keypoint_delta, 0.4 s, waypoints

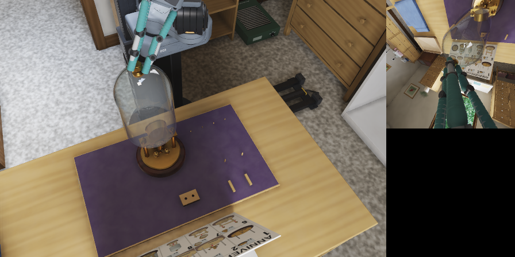R -118 506 493, -35 77 -54, 41 64 65, 24. Base. Camera 975, 0 84 54, 100 0 0

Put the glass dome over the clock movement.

R518551524500515522481484489
